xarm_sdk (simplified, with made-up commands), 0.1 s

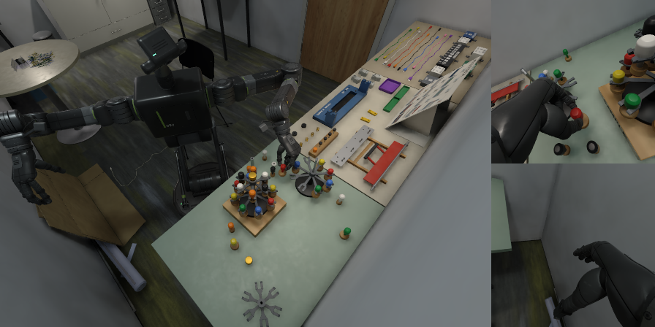R 398 -399 280, 3 20 -98, 99 -15 0, 96, tips 15 -12 123, 21 106 124, 4 106 125, -13 107 122, -28 104 102. L 392 403 121, 18 -25 -95, -81 -58 0, 9, tips 15 -30 124, 15 -63 125, 6 -45 63, -10 -42 57, -22 -41 51. Base. Camera 939 181 913, -60 7 -80, 20 98 -6
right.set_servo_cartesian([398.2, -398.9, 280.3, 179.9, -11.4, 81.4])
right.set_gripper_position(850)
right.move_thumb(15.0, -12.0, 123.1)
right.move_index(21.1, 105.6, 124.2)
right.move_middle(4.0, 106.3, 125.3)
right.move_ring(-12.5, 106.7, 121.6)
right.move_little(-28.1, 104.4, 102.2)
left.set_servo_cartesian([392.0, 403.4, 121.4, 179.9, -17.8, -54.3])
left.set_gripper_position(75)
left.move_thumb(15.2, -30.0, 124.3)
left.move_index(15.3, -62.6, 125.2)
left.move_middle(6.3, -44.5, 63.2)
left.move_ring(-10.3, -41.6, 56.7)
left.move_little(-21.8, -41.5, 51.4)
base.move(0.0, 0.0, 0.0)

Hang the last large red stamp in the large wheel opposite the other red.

right.set_servo_cartesian([398.0, -399.0, 280.0, 180.0, -11.5, 81.4])
right.move_thumb(14.9, -12.0, 123.1)
left.set_servo_cartesian([422.5, 412.7, 114.8, 180.5, -17.8, -52.5])
left.set_gripper_position(0)
left.move_thumb(16.1, -41.8, 121.3)
left.move_index(17.1, -52.7, 122.5)
left.move_middle(6.3, -44.6, 63.0)
left.move_ring(-10.6, -41.8, 56.5)
left.move_little(-21.2, -40.7, 52.1)
base.move(0.0, -0.1, 0.0)
